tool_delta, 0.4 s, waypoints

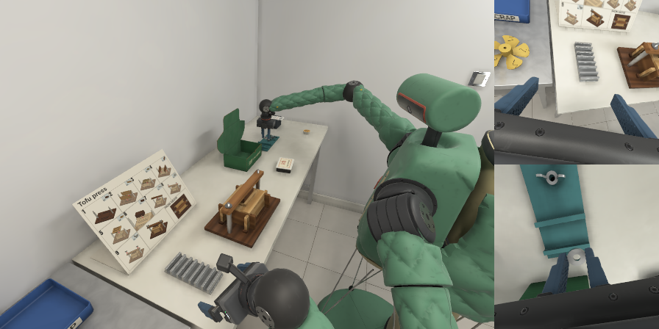R 122 656 1513, 3 100 9, 93 0 -38, 26. L -53 521 348, -52 66 54, 67 -8 74, 110. Base. Camera 753, 0 50 87, 100 0 0

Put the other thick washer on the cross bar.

R368535442501525493474 L499499500500500500500 B500500500
